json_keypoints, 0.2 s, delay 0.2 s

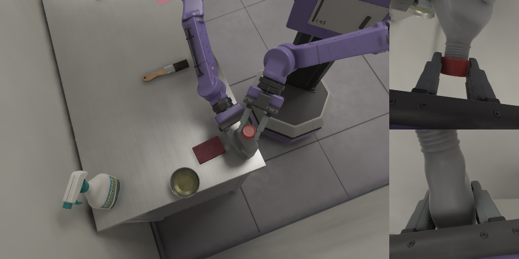R 617 -135 83, 56 81 -16, 83 -56 0, 51. L 613 -141 184, 87 -5 -50, 6 100 0, 38. Camera 860 -130 927, -25 -20 -95, -41 91 -8
{"right": {"points": [550.3, -232.8, 102.8, 587.9, -115.1, 83.4, 646.4, -155.1, 83.3]}, "left": {"points": [509.3, -134.6, 243.7, 614.9, -111.5, 184.0, 611.5, -169.7, 184.0]}}

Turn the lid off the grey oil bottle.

{"right": {"points": [550.9, -232.5, 102.0, 592.3, -117.7, 81.1, 642.7, -152.1, 80.8]}, "left": {"points": [510.0, -134.7, 246.9, 615.3, -116.4, 187.1, 612.4, -165.2, 187.1]}}
